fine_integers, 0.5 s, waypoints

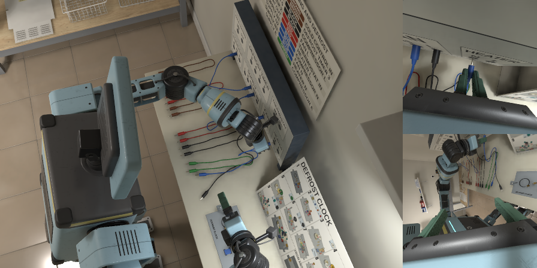R 407 -232 388, 2 84 -55, 23 -54 -81, 110. L 651 35 122, 39 -2 -92, 0 -100 2, 12. Base. Camera 257 -527 1623, 10 41 -91, 96 -29 -2
40674,-23193,38756,-21400,-2396,-1527,11000,65069,3527,12154,30646,19,6141,1172,0,0,0

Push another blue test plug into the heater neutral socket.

40585,-23226,38802,-21474,-2404,-1635,11000,66439,3578,12194,30664,11,6129,0,21,-44,-1
